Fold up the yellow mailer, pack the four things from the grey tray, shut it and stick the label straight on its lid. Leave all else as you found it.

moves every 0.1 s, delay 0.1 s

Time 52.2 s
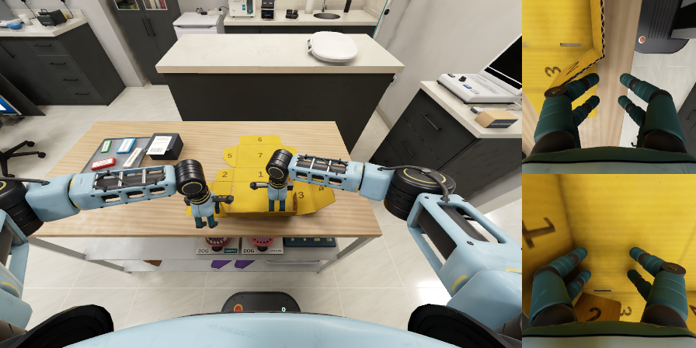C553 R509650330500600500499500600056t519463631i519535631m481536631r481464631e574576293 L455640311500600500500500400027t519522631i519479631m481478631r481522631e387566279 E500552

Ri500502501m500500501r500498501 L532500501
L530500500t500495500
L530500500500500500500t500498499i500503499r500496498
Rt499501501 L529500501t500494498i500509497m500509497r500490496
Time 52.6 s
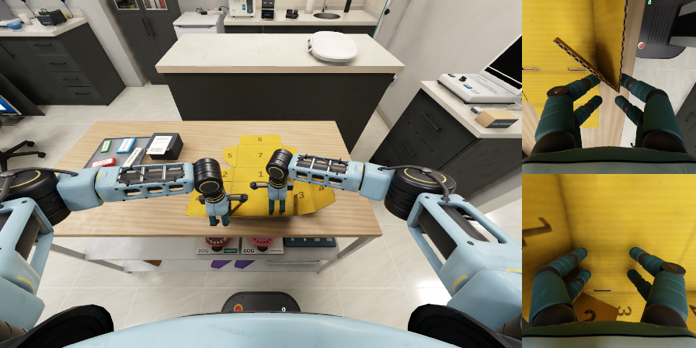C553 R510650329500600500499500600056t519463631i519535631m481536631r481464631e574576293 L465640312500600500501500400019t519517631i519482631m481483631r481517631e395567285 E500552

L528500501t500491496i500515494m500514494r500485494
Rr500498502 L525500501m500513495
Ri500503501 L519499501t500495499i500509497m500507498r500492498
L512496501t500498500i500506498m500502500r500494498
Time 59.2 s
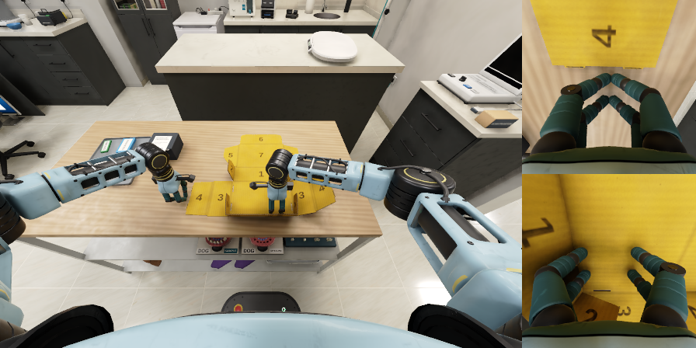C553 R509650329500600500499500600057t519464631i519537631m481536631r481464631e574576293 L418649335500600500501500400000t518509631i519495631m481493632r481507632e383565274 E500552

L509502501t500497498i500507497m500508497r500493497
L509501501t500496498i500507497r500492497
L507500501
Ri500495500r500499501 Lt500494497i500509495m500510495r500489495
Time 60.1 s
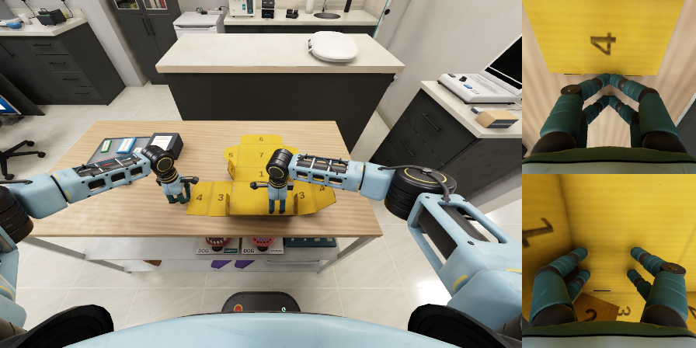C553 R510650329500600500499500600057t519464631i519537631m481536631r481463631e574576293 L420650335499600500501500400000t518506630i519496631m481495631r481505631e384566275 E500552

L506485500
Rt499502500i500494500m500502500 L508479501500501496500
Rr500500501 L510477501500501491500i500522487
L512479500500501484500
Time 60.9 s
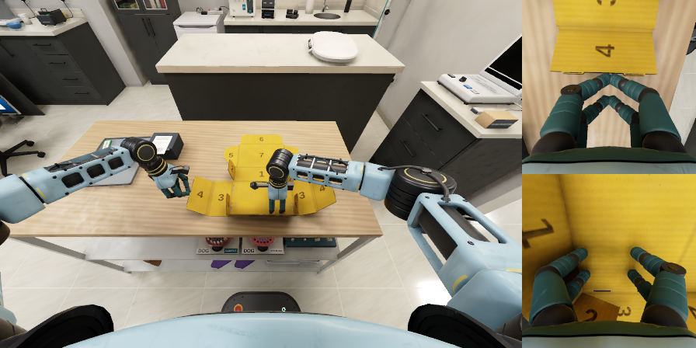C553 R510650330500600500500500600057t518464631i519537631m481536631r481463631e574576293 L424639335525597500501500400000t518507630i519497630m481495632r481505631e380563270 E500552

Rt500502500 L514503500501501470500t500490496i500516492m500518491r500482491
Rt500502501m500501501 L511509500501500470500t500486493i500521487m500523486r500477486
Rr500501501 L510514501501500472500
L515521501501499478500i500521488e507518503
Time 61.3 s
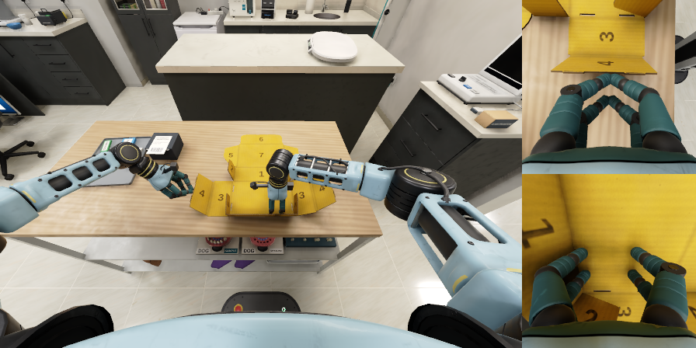C553 R510650330500600500499500600056t518464631i519536631m481536631r481463631e574576293 L427638336556583501501500400000t518507631i519497630m481495632r481505631e378566267 E500552

Rt501502501 L522525502502499486500
L527517502502499493500
L530508502501498497500i500517491
R502502503t501500500i500497500 L496493507500499501500i500519490
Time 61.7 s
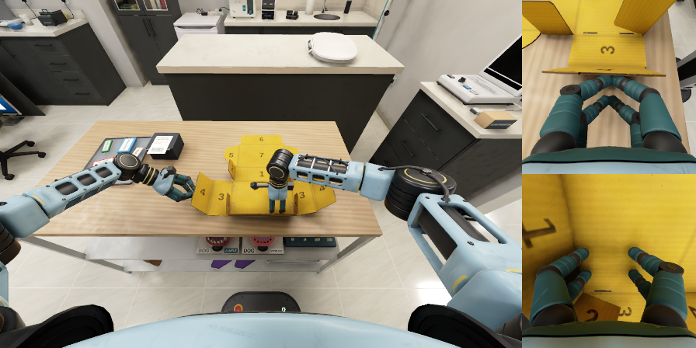C553 R510650330500600500499500600052t518466631i519533631m481538631r481465631e574576293 L433643336570571503502502400000t518508631i519498629m481495631r481505631e380571267 E500552

Rt501500500m500499500 L482488505500500501500
Ri500499500m500500501 L480492502
Ri500501501 L495497499i500520488
Ri500503501
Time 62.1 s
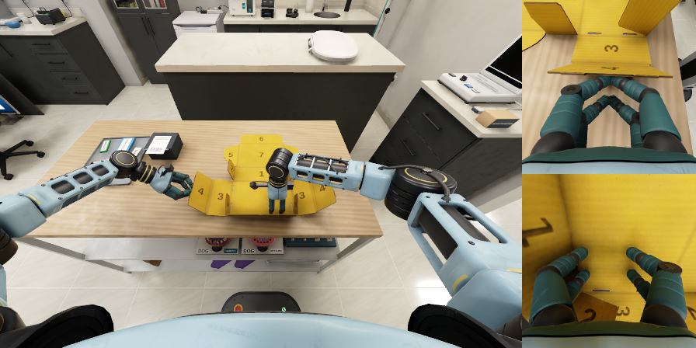C553 R510650329500600500499500600050t519464631i519531631m481535631r481462632e574576292 L430640337570572504503502400000t518508631i519497630m481495631r481505631e380570265 E500552

Rt499500500i500504501 Lt501488494i500517491m500519489r500481489
R502504499r500503500 L501500499500500499500t501490495i500514493m500516491r500484491
R502509500i500505500 L501503499499501492500t501496498i500505497m500508495r500492495
R502514500t500499500i500506500m500502500 L503506498499502486500t500507500i500491500m500493499r500507499
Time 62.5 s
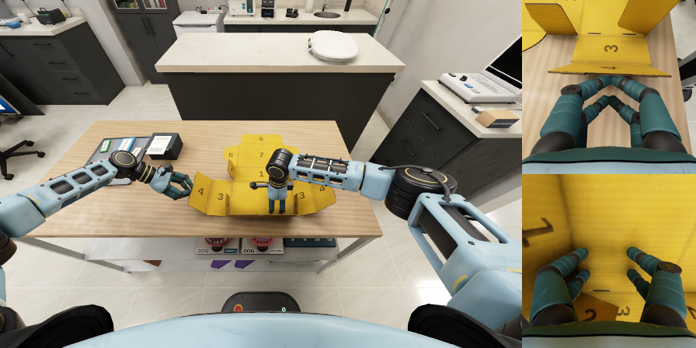C553 R510650329500600500499500600051t518465631i519532631m481535632r481463632e574576292 L429640336570571504503502400000t518508631i519497630m481495631r481505631e379570265 E500552

R502515500i500507500 L509507499500502487500t500513501i500482501m500484500r500516500
Rr500503500 L516506500501500492500t500513500i500482501
Ri500507500r500503500 L521500502501499498500t500511500
Rt500498500 L523493503501498502500t500507500
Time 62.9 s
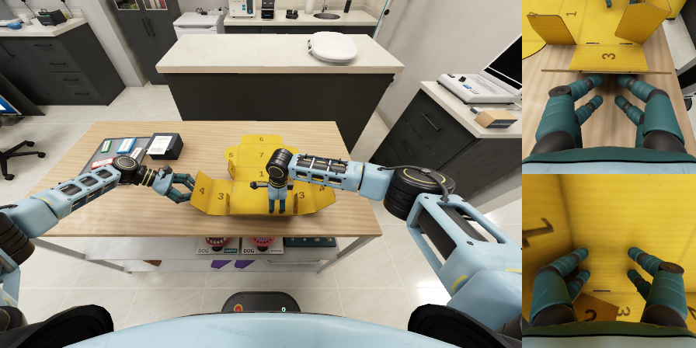C553 R510650330500600500499500600052t518465631i519533631m481536631r481463631e574576293 L432642337579562503502502400022t518520631i519482631m481482631r481518631e382574268 E500552

Ri500508500r500504500 L524485503502497505500
L525480504503497506500r500501500
Ri500507501m500502501 L527478504503497503500
Ri500506501 L528479504502497499500e497491500
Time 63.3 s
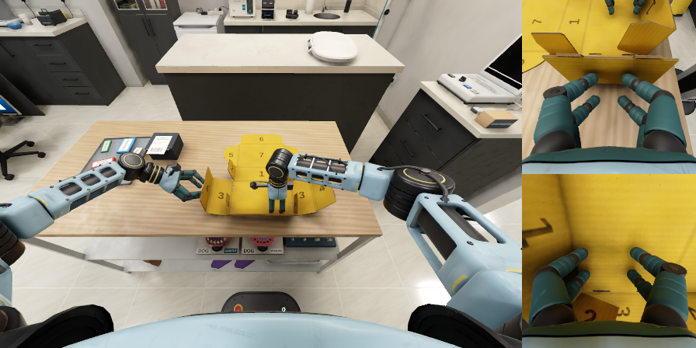C553 R510650330500600500499500600056t518465630i519537630m481536631r481463631e574576293 L440637338575565506504505400031t518525631i519478631m481479631r481521631e380572267 E500552

L530482504502497495500t501499500
Rt501498501m500502501r500505501 L531485504501498493500
L532487503501499492500t501498500
Rt501497501i500504501 L528486502500500497500t500496500i500502500m500501500r500498500
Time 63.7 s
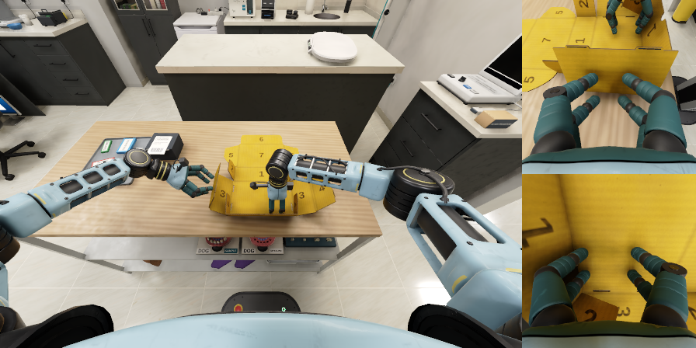C553 R510650330500600500499500600056t518465630i519537631m481536631r481463631e574576293 L449631338578562510507507400031t519525631i519478631m481479631r481522631e380570267 E500552

Rm500502501r500505501 L509475501500500514500t499500500i500501500m500502499
Rt500497501 L490464502500500532500t499498500i500500501m500499500r500501500
Rr500506500 L482457505501501545500i500499500
Rm500503501r500506500 L487460511503505550500t500498500
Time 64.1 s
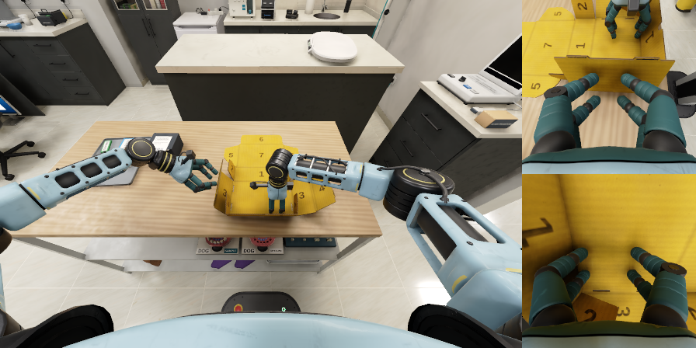C553 R510650330500600500499500600056t519464631i519537631m481535631r481463631e573576293 L451622338567574509505508400028t518523631i519478631m481479631r481521631e379566268 E500552

Ri500504501 L504472526509515547500m500499500e530471546
Rm500503502r500507501 L520486540514526542500e547479557
Rt501496501i500503501 L533496549516536538500e560483560
L537503551516541535500t500501500
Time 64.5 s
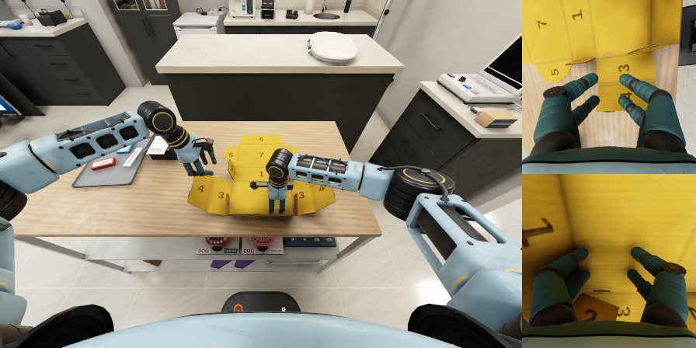C553 R509650330500600500499500600056t519465631i519537631m481536631r481463631e573577293 L452614346525596511481517403027t518521631i519478631m481478631r481522631e386556280 E500552

Ri500503501 L534509548516544530500
Rm500504501 L528514543514547525500
Rr500508500 L520519538513550520500
L513523533511552518500e528505512
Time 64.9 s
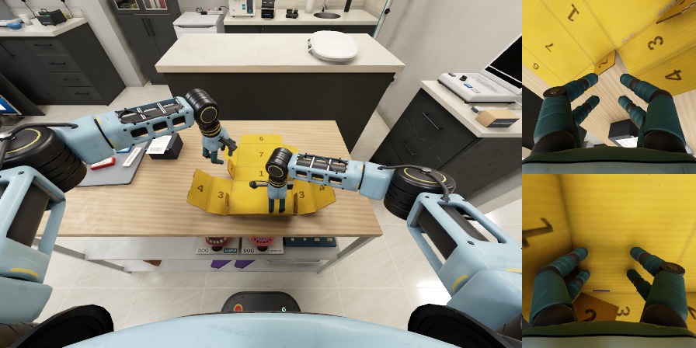C553 R509649330500600500499500600056t519464631i519536631m481535631r481463631e573576293 L461616361502598522432517429028t518522631i519478631m481478631r481522631e405553295 E500552

Rt500496501 L508525530512552517500
Rr500509500 L505528526513550517500
Ri500503500 L503538522513541515500
Rm500505500 L502543518511531511500
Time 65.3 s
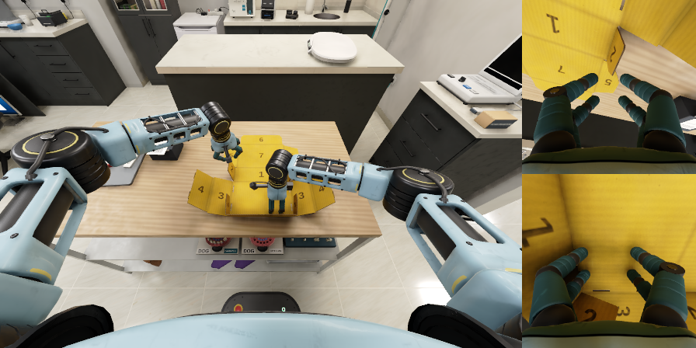C553 R509651330500600500499500600056t519464631i519537632m481535631r481463631e573577293 L464625371500594535402507479028t518522631i519478631m481478631r481522631e413557298 E500552

Rr500509500 L501534511507518507500
L500520506
R502515499500500500500i500502501
Rm500505501r500510500
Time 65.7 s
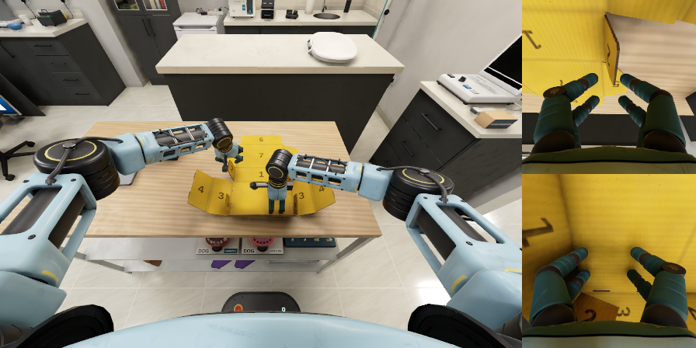C553 R509651330500600500499500600056t519464631i519537631m481536631r481463631e573577293 L465635374501591542400500500028t518522631i519478631m481478631r481522631e415562298 E500552

hold
Rt500495500m500505501
Ri500501500r500510499
hold
Rm500505501 L500502503
L500503504
Rr500509500
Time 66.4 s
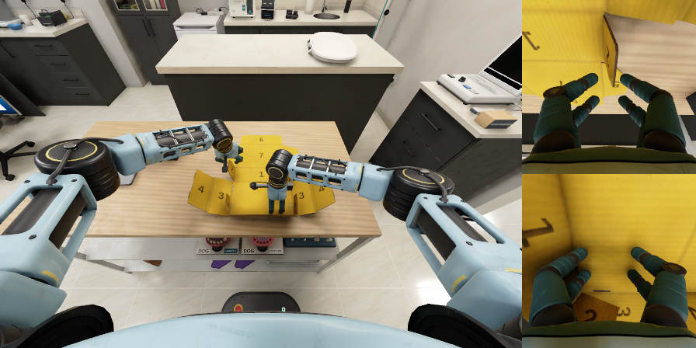C553 R509651330500600500499500600057t519464631i519537631m481536631r481465631e573577293 L465635374500590543400500500028t518522631i519478631m481478631r481522631e415562298 E500552

Ri500500501
Rr500508500
hold
Rr500507500
Lt500495500i500505500m500505500r500494500
L500503501
Rt500497501r500507501 L501505502m500505500r500494500
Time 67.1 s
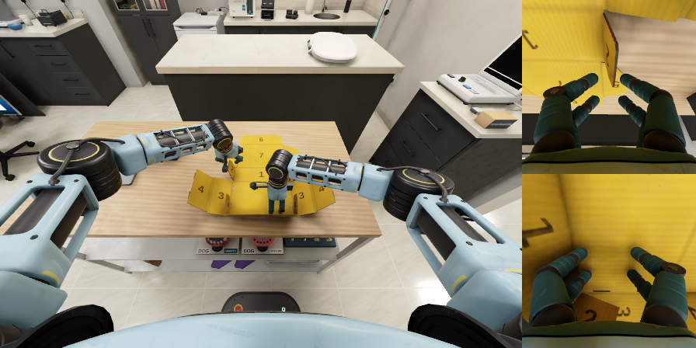C553 R509651330500600500499500600057t519463631i519537631m481536631r481465631e573577293 L465636375500590543400500500027t518521631i519479631m481479631r481521631e416562298 E500552

Ri500499501r500506501 L501507502t500495500i500505500m500505500r500494500
Rm500506501 L502507502t500495500i500505500m500505500r500494500
Ri500499500 L502507502t500495500i500505500m500505500r500494500
L502507502t500495500i500505500m500505500r500494500
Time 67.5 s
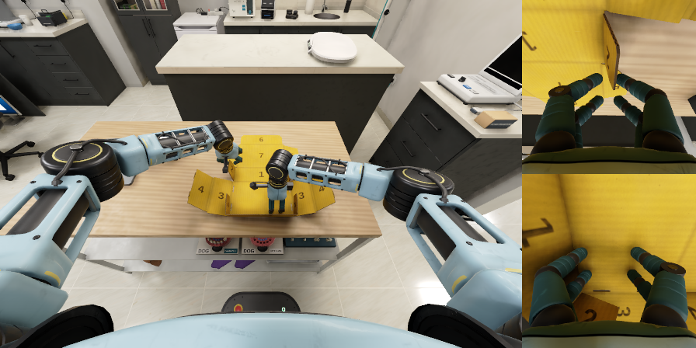C553 R509651330500600500499500600057t519463631i519537631m481536631r481465631e573577293 L465637375500590543400500501014t518515631i519485631m481485631r481514631e417563298 E500552

Rr500505500 L501507503t500495500i500505500m500505500r500494500
L501508502t500495500i500505500m500505500r500494500
L502508502t500495500i500505500m500505500r500495500
Ri500499500 L502508502t500495500i500505500m500505500
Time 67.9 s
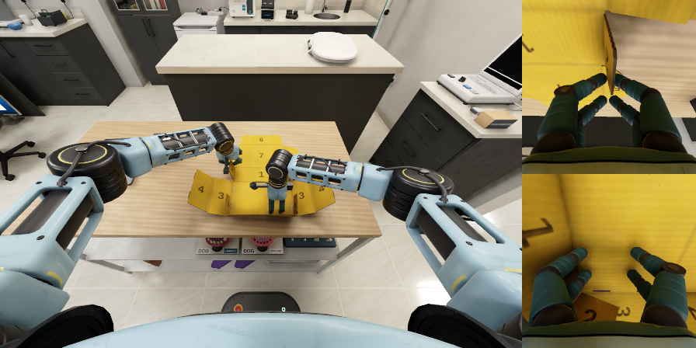C553 R509651330500600500499500600057t519463631i519537631m481536631r481465631e573577293 L465639375500590543400500500003t518509631i519490631m481490631r481507631e418564298 E500552

Ri500498500 L502507502500501500500t500496498i500506497m500507497r500493496
Rr500504500 Lt500488494i500518490m500519490r500481489
Rm500507501 L501499496503501500500t500481488i500529481m500529480r500470479
Rt500498500 L501491489506500500500t500479487i500531479m500531478r500469477e483489498
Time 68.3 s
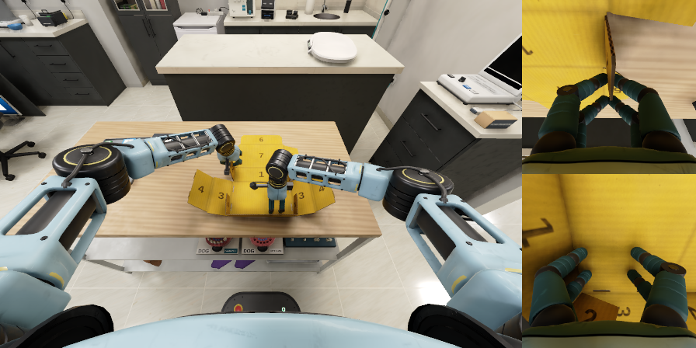C553 R509651330500600500499500600057t519464631i519537631m481536631r481465631e573577293 L466641376501590543400500501000t518507631i519493631m481493631r481505631e419565298 E500552

Rr500503501 L501485481508500500500m500531478r500468477
L502482475509500500500
Ri500498501 L502485471509500500500t501480488i500531479
L502488469509500500500
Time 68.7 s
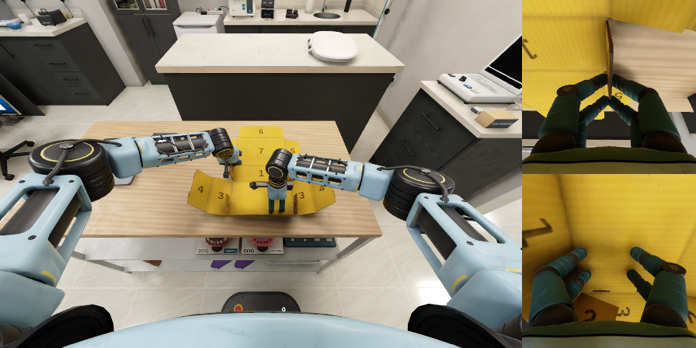C553 R509650330500600500499500600057t518463631i519536631m481535631r481465631e573576292 L466636371501587550400500501000t518506630i519493630m481494631r481504630e412561296 E500552

L502493467509500500500
Rt501500501m500509502 L502497466509500500500
L502502465509500500500
Rr500503501 L502506465509500500500
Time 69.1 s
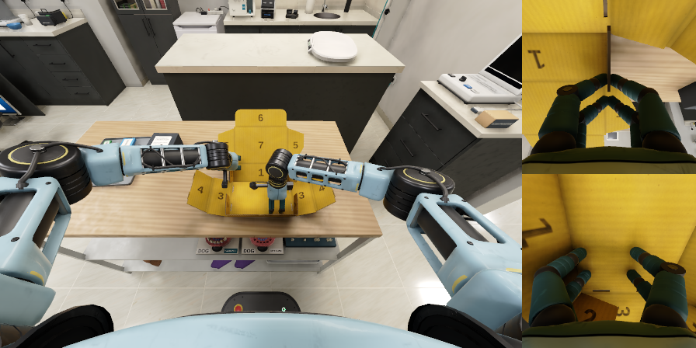C553 R509650330500600500498500600057t519463631i519536631m481535631r481464631e573576293 L466632362501580560400500501000t518506630i519493630m481494631r481504630e405560293 E500552

R502515500m500509501 L502510467508500500500e489508492
R502513500t500498500i500501500m500511500r500500501 L501513470507500500500e493509494
R502502498499502500500m500512500 L501511479
R502488497500502501500t500505500i500494500m500499501r500507500
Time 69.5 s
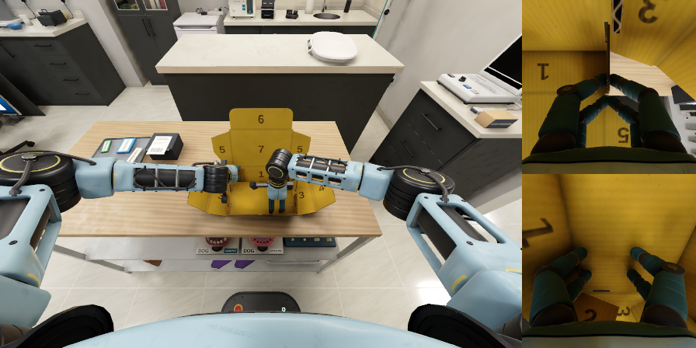C553 R509650330500600500498500600057t519463631i519536631m481535631r481465631e573576293 L466634352501573568400500501000t518506630i519493630m481494631r481504630e401562291 E500552

R503464498500500501500t500512500i500488500m500489500r500511500 L501504496500500500500
R505440500500494501500i500488500m500490500r500506500e515473504
R508434500500485500500t500506500i500494500m500489499r500506500e515467505
R513442502500475500500t500504499i500496499m500493499e515470503
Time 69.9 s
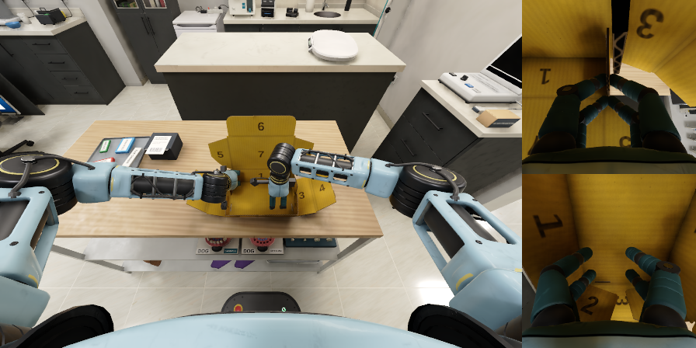C553 R510641328499600500498500600040t519472631i519528632m481531632r481473632e576573292 L466634348501572570400500501000t518505630i519493630m481494631r481504630e399563289 E500552

R517459503500462500500t500504499i500494498m500493498r500507498
R520474504500452500500t500512496i500482494m500483495r500518494
R522487505500445499500t500500501i500499500m500499500r500499500
R522494506500443499500t500497501m500502501r500495501
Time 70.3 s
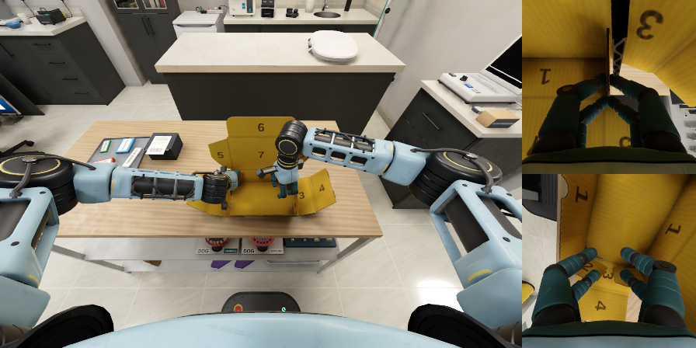C553 R515626329499600500462499593025t519479630i519520630m481522630r481481630e582565292 L466635348501572570400500501000t518505630i519493630m481494631r481504630e400563289 E500552

R522500506500442499500i500508503
R521505506499442500500e510495496
R520509506500441500500e509496496
R519510506500445500500i500501500
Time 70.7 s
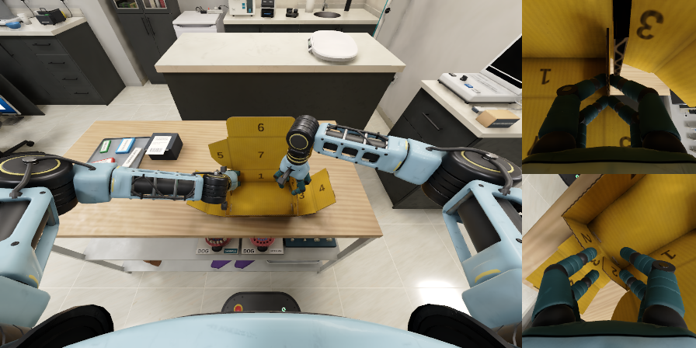C553 R522625331499600500414500551031t519476631i519523631m481523631r481477631e586563290 L466635348501572570400500501000t518505630i519493630m481494631r481504630e400563289 E500552

R513508504500460500500
R508505501500478499500
hold
hold
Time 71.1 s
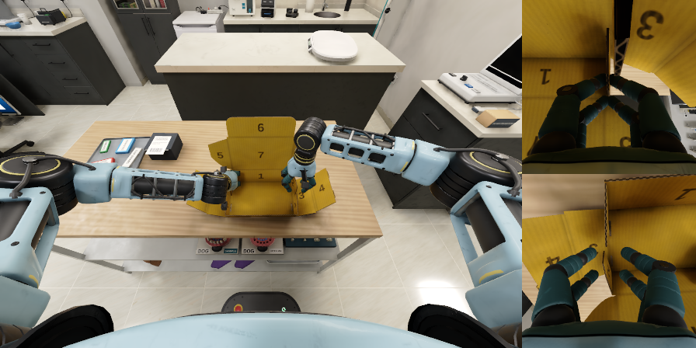C553 R527628333500600499400500503032t519476631i519524631m481524631r481476631e588562289 L466635348501572570400500501000t518505630i519493630m481494631r481504630e399563289 E500552

hold
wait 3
R499500500
Lt501481489i500532478
R499500500
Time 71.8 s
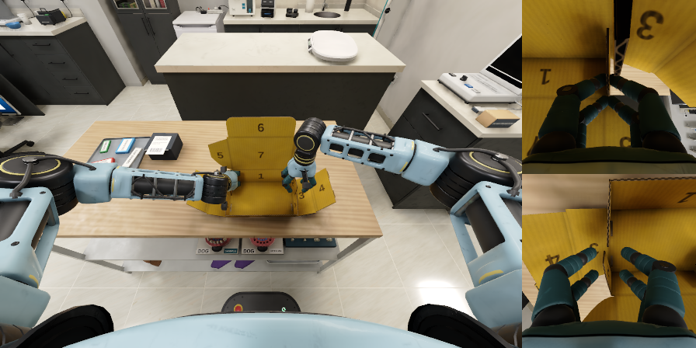C553 R527628333500600499400500501032t519476631i519524631m481524631r481476631e588562289 L466635348501572570400500501000t518505630i519493630m481494631r481504630e400563289 E500552

hold
hold
R500518501500499500500
R500533502501498501500t500505500i500495500m500496500r500504500
R500535501
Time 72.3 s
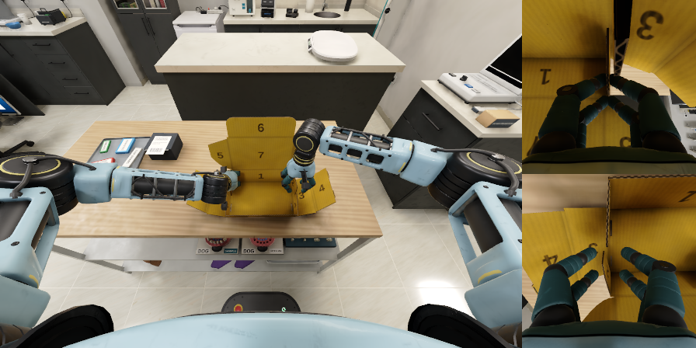C553 R527630334500600499400500501032t519476631i519524631m481524631r481476631e588563289 L466635348501572570400500501000t518505630i519493630m481494631r481504630e400563289 E500552

R500524500t500505500i500495500m500496500r500504500
R500512499t500505500i500495500m500496500r500504500
R500506499t500505500i500495500m500496500r500504500
R500505499t500505500i500495500m500496500r500504500
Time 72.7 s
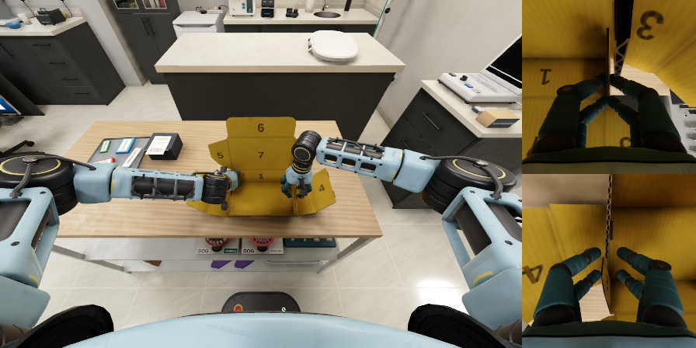C553 R527638334499600500400499499019t519483631i519518631m481519631r481481631e587567289 L466635348501572570400500501000t518505630i519493630m481494631r481504630e399563289 E500552

R500505499t500505500i500495500m500496500r500504500
R500506499t500505500i500495500m500496500r500504500
R500505499t500505500i500495500m500496500r500504500
R500505499t500505500i500495500m500496500r500504500
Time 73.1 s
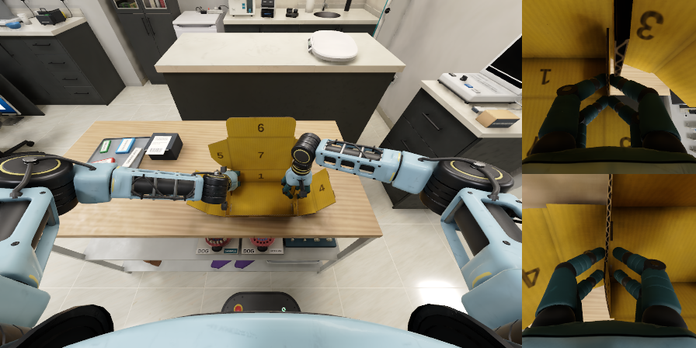C553 R527640334499600500400499499007t519489631i519512631m481514631r481485631e586568289 L466635348501572570400500501000t518505630i519493630m481494631r481504630e400563289 E500552

R499505499t500505500i500495500m500496500r500504500
R499505499t500505500i500495500m500496500r500504500
R500506499t500499500i500500499m500498500r500499500
R500510499t500503498i500494497m500496498r500504498
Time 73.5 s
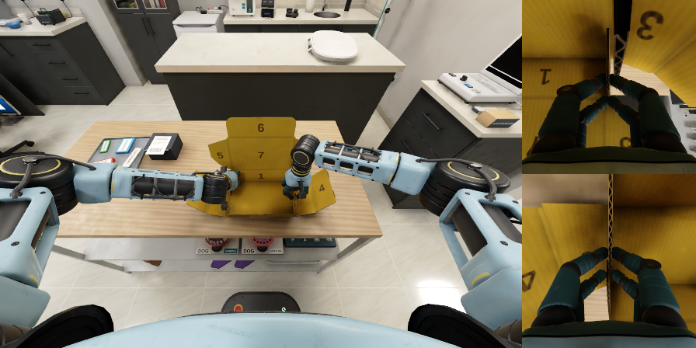C553 R526642334499600500400499499000t518493632i519509632m481510631r481489631e586568289 L466635348501572570400500501000t518505630i519493630m481494631r481504630e400563289 E500552

R500514499t500507496i500488494m500491496r500509496
R499517499t500510495i500485493m500488494r500514494
R499518499r500511495 L499502499
R499521498m500491496r500509496
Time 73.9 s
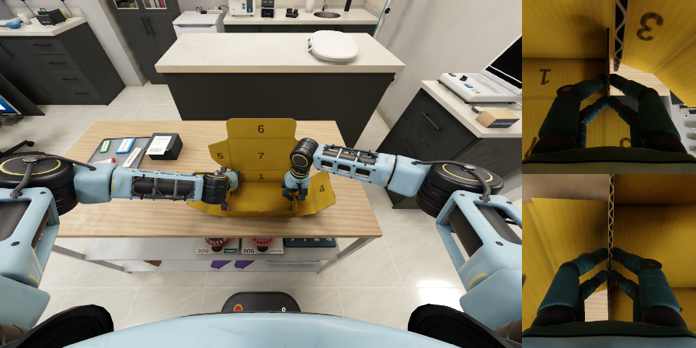C553 R526645335499600500400499500000t518494630i519508630m481506629r481492629e585570289 L466635348501572570400500501000t519505630i519493630m481494631r481504630e400563289 E500552

R500522497
R500518497
R501513497r500510496
R501512497
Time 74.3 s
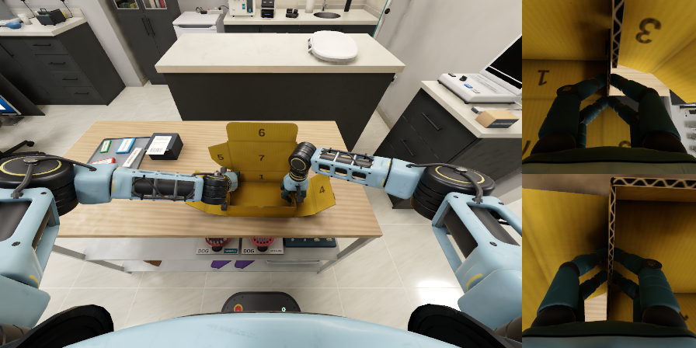C553 R526649335499600501400499500000t518494630i519507630m481506629r481492629e584572289 L466636348501572570400500501000t519505630i519493630m481494631r481504630e400563289 E500552

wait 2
Lt500490496i500518491m500517491r500483491
Lt500499500i500499500m500499500r500499500
Lt500502500i500498500m500498500r500502500
Lt500504500i500496500m500496500r500504500
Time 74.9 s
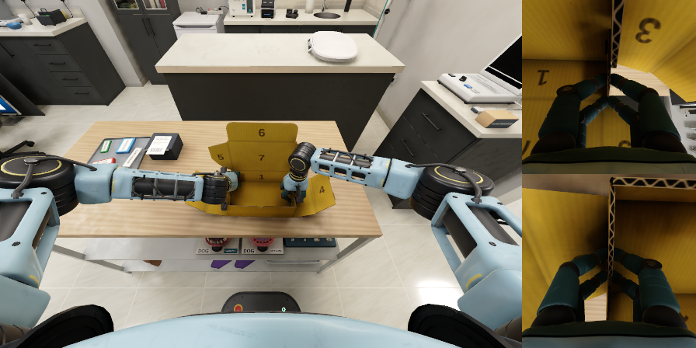C553 R526649335499600501400499499000t518494630i519507630m481506629r481492629e584572290 L466636348501572570400500501000t519506631i519492631m481493631r481505631e400563290 E500552

Lt500511500i500490500m500491500r500512500
Lt500517500i500484500m500486500r500516500
Lt500512500i500489500r500514500
hold
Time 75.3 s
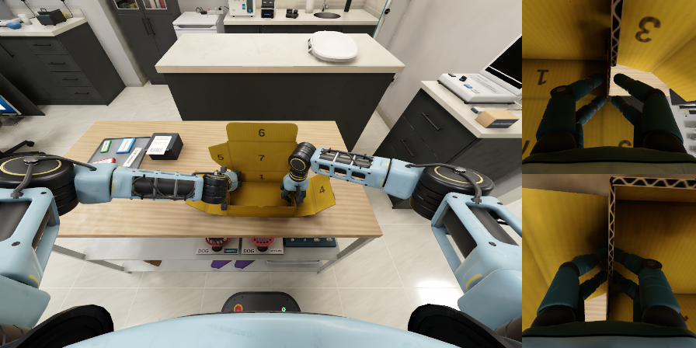C553 R526649335499600501400499499000t518494630i519507630m481506629r481492629e584572290 L466636348501572570400500501018t519517631i519483631m481485631r481514631e400563290 E500552

hold
L501500500
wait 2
L499491499499500500500
L495476498498500500500
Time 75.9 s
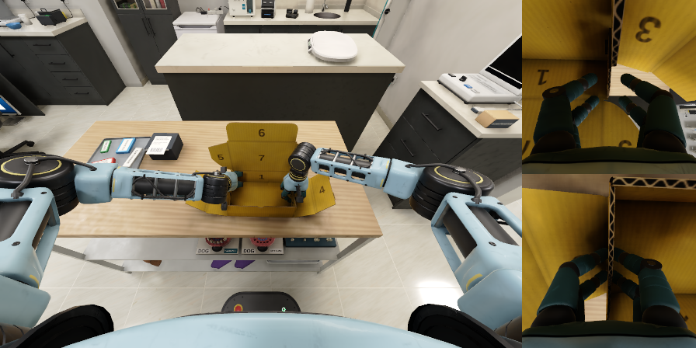C553 R526649335499600501400499499000t518494630i519507630m481506629r481492629e584572290 L466636348501572570400500501030t519523631i519477631m481477631r481523631e400563290 E500552

L481468495491501498500
L461470490479502496500
L444477484469503493500
L435481481464504490500
